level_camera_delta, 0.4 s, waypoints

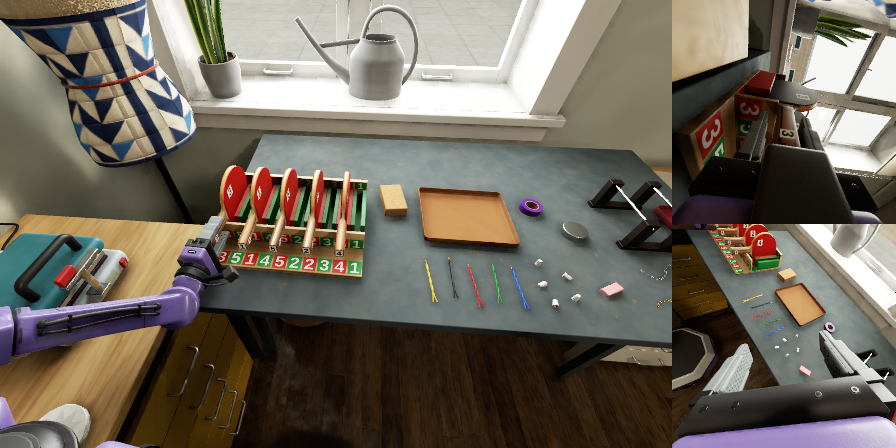R 560 318 212, -48 60 63, 49 -41 77, 94. L -288 552 495, 14 -1 99, 0 -100 -1, 44. Camera 638, 0 73 68, 100 0 0

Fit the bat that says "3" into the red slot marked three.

R500500499 L490490420501500500500
